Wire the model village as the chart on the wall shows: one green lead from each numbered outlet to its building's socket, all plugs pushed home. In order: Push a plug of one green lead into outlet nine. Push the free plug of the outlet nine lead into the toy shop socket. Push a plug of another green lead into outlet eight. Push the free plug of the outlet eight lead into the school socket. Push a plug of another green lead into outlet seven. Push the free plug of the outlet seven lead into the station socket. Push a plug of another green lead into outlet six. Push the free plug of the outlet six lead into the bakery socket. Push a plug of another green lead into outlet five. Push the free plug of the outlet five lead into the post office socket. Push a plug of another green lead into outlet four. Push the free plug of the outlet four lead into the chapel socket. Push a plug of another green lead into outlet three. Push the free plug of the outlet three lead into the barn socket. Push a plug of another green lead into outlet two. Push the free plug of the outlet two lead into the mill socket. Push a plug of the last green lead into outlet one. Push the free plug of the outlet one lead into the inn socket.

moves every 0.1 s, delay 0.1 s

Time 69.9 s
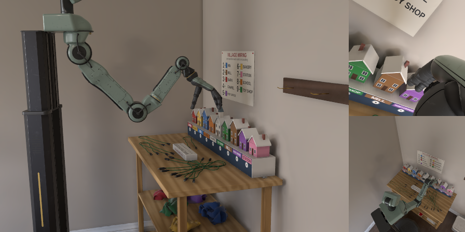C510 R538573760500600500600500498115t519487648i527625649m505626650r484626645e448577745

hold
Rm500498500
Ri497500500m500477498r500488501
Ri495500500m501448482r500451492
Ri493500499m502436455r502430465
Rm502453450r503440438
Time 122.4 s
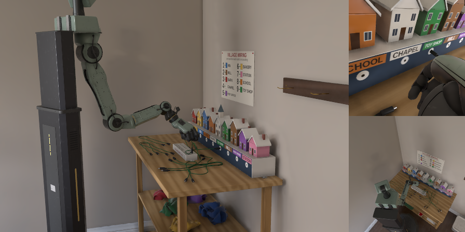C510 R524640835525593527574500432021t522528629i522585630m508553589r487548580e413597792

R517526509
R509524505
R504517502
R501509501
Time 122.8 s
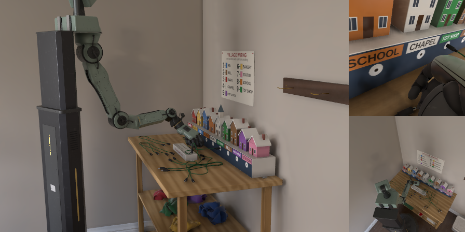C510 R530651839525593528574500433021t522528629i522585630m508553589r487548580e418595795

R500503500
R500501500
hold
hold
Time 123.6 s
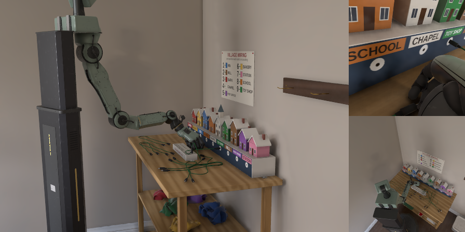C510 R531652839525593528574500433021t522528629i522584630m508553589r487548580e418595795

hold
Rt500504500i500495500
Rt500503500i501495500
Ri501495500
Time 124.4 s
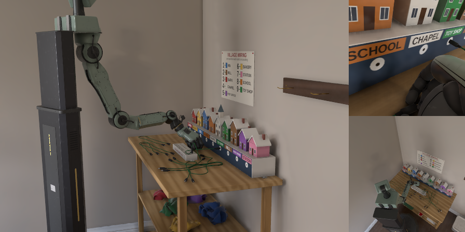C510 R530652839525593528574500433008t522535629i524572630m508553589r487548580e418595795

Rt500504500i501495500
Rt500504500i501495500
Ri501495500
Rt500502499i500497498
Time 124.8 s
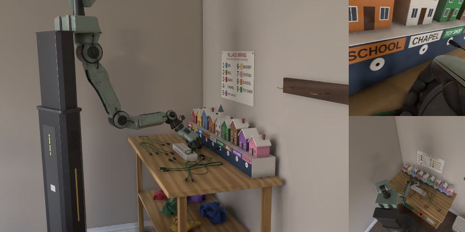C510 R530652839525593528574500433002t522539629i525567631m508553589r487548580e418595795

Rt501511495i502490494m500500497r500501497
Rt502518491i503483490m500500496r500500496
hold
Rt501513494i502488494m500500496r500500497
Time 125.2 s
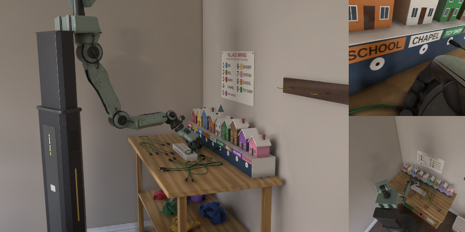C510 R531653839525593528574500433000t523541628i526564630m508553586r487548576e418595795

Rt500509496i501492496m500500496r500500497
Rm500500496r500500497
Rm500500496r500501497
Rt500510496i501491496m500500496r500501497
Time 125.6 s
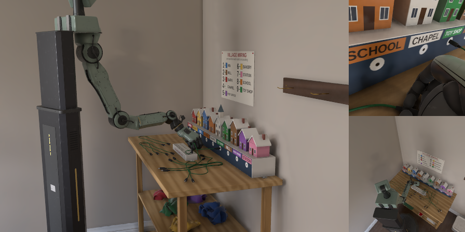C510 R531652838525593528574500433000t523541628i525564630m508553581r487549572e418595795

hold
R500498500m500500497r500501497
R500494501t501512495i502489494m500501497
R500484503500501500500t501511496i502490495r500501498
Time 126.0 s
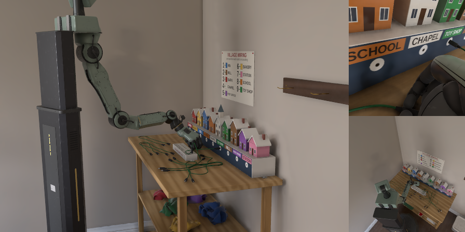C510 R530651839525593528574500433000t523541629i525564631m508553577r487550569e418595795

R498476509501503501500r500501498
R491475525502508504500t500512495i502489494
R484479542503513506500t501513493i503488492
R478487551502517506500t501515492i503486491
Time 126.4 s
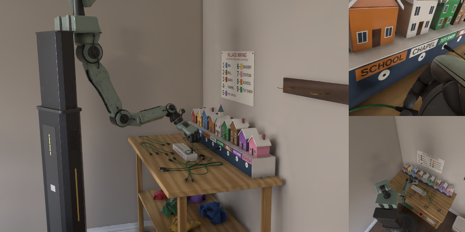C510 R527641849525593528565506425000t523541629i525564631m508554576r487551567e421592802

R473494552500519506500t502517491i504484490
R467499550499519503500t502519490i504483489
R464502546498519501500t502521488i504481487
R464506538497517499500
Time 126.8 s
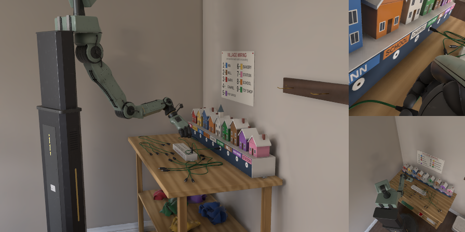C510 R514641870528594520541507409000t523541629i525564631m508554576r487551567e425582821

R468509531497515497500
R467511525497512497500
R461512521497509497500
R461515517498505498500
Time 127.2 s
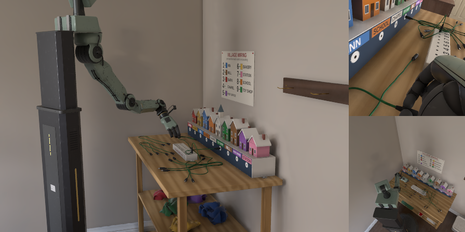C510 R499645882536593509523501403000t523542629i525564631m508554576r487551567e422574835

R472516510t501517491i503483489r500501500
R486514505t501515492i503486491
R495510501t500513493i502487492
R499505500t500511495i502489494
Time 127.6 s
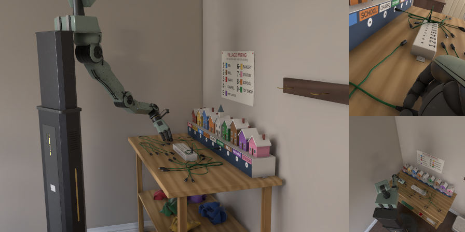C510 R491651885537593508521500402000t523542629i525564631m508554576r487552567e420572838

R500502500t500510495i502490494
hold
hold
hold
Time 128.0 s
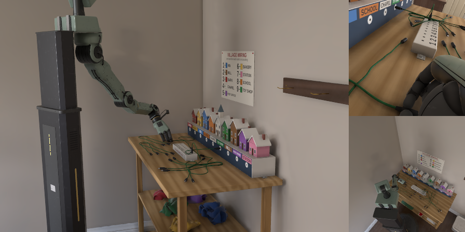C510 R490652885537593508521500402000t523541629i525565632m508554576r487552567e420572839

R501500500500501500500t501506497i501494496
Rt500501500i500499500
Rt500499500i500501500
hold
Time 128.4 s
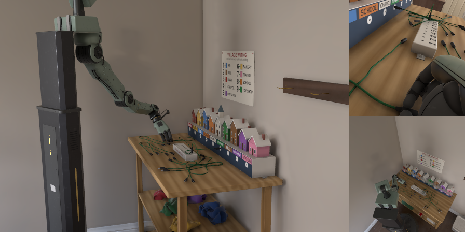C510 R491652885537593508520500402000t523540630i525565632m508554576r487552567e420571839

Rt500499499i500501499
Ri500501500
Rt500496500i499504500
Rt500493500i499510499m500499506r500498505
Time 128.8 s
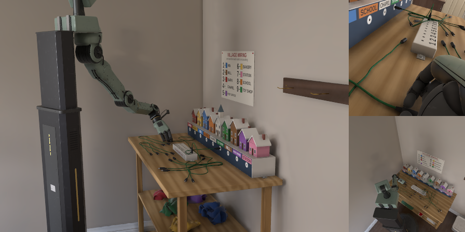C510 R491652885537593508521500402003t522539629i525567632m508554576r487552567e420571839

Rt500492501i499511499m500498509r500496508
Rt500496499i499508499m500499510r500497509
Rt500500499m500500507r500499507
Rt500502499m500501505r500500505
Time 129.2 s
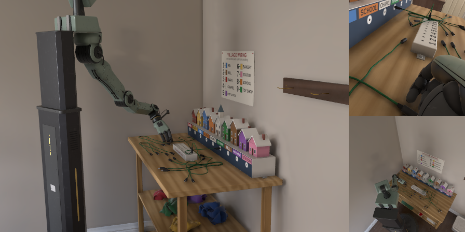C510 R491652885537593508521500402014t522532629i524578630m508552586r487549577e420571839

Rt500502500m500500503
hold
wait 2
R500499500
R500496500
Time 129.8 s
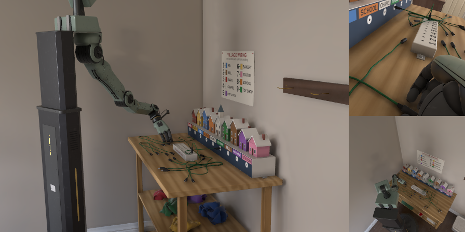C510 R491652885537593508521500402012t522534629i523578630m508552589r487549579e420571839

R500491499500498500500
R501485499500495500500
R502484497501491500500
R503489497501485500500
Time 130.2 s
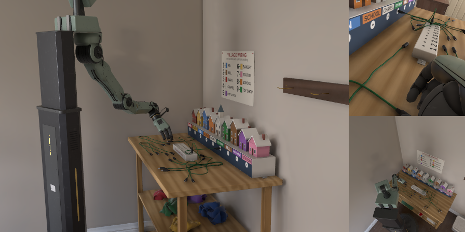C510 R491646885536593511528501404012t522534629i523578630m508552589r487549579e417578833

R503494496501481499500
R503496496501478499500
R504496495502474499500
R505496495502471499500
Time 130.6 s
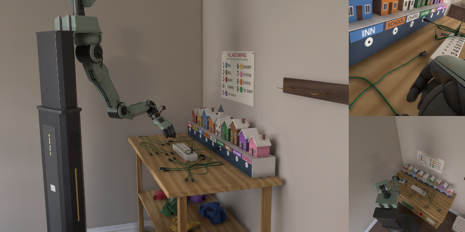C510 R492643884530592524559502419012t522534629i523578630m508552589r487549579e410589818

R505495495502470499500
R505495495502468499500
R505496495502468499500
R506496496503469499500
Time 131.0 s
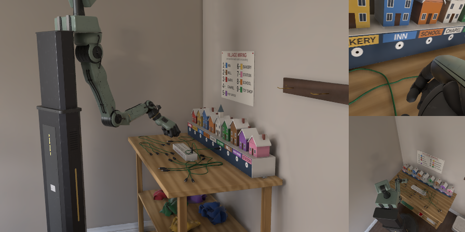C510 R494641882515592537589503455012t522534629i523578630m508552589r487549579e405597802

R506496497503471499500
R506497497502473500500
R505498497502474500500
R505498497503475500500
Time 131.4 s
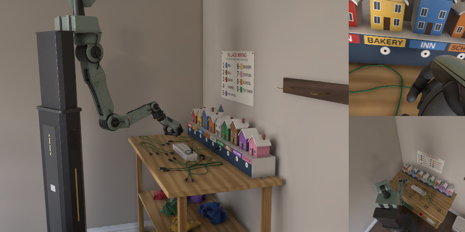C510 R495640881498591542600504496012t522534629i523578630m508552589r487549579e405599794

R505498497503475500500
R505497498502475500500
R506497498502476500500
R506497498502475500500
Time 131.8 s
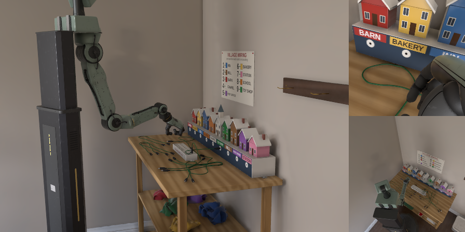C510 R497638880483590541594503534012t522534629i523578630m508552589r487549579e410598793

R506497498502474500500
R506497498502473500500
R507498498502471501500
R508499497501471501500
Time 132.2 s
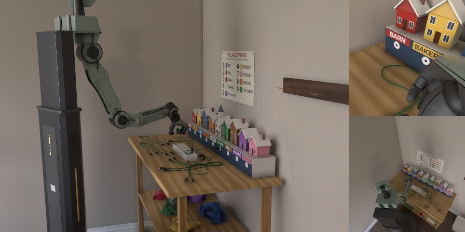C510 R499637879468589533572501569012t522534629i523578630m508552589r487549579e423593795

R508504497501474500500
R506510498502478500500
R503512499501488500500
R501509499
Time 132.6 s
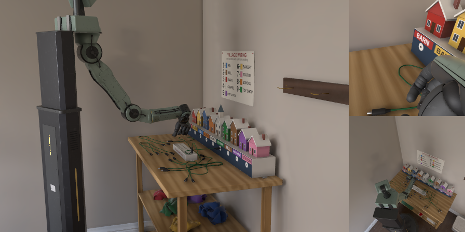C510 R501641877459588523547499588012t522534629i523578630m508552589r487549579e436585799

R499505500500500500500
hold
hold
hold
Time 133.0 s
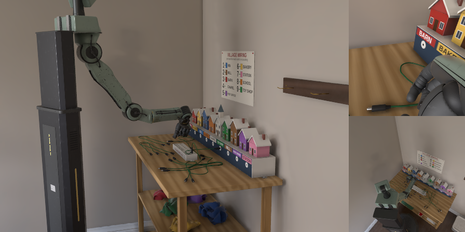C510 R501642877459588523547499588012t522534629i523578630m508552589r487549579e437585799

R497502503500496500500
R493503507500492500500
R489505511499489500500
R487507513499486500500
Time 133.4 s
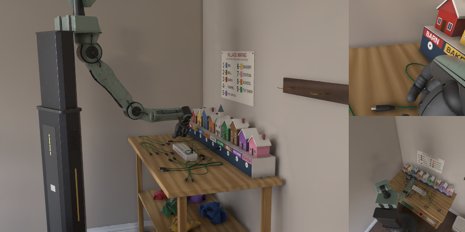C510 R498644880457588518537500593012t522534629i523578630m508552589r487549579e440582802

R485508514500485501500
R485510514500486501500
R489514509500492500500
R494516505
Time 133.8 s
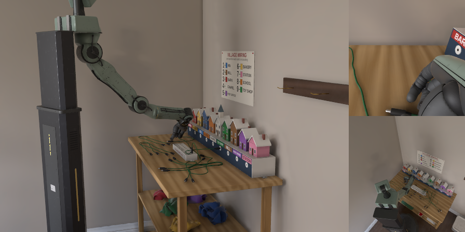C510 R492649885453588509519500598012t522534629i523578630m508552589r487549579e446575809

R497513501
R500507500
hold
hold
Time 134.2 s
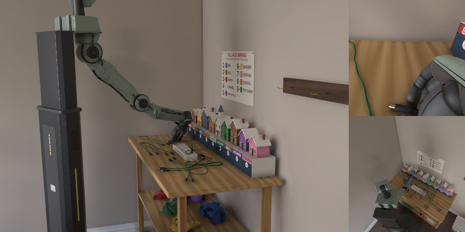C510 R491652885453588509519500598012t523534629i523578630m508552589r487549579e447573810

hold
R500501500t499501500i500498500
Rt499504500i500495500
R500502501
Ri501495500
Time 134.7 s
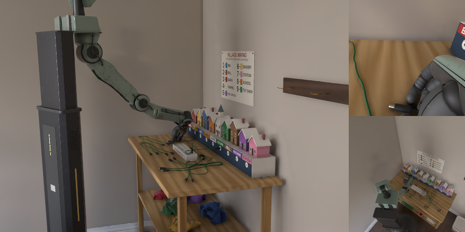C510 R491652885454588509519500598008t523537628i524575630m508552589r487549579e447573810

Rt499502500i500495500
Rt499502500i500495500
Rt499502500i500495500
Rt499503500i500495500
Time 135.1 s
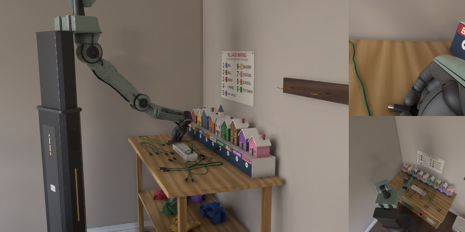C510 R491653886454588509519500598003t523539628i524569631m508552589r487549579e447573810

Rt499503500i500495500
Rt499504500i500498500
Rt500506498i501494497m500500499r500500499
Rt501512494i502488492m500500496r500500496
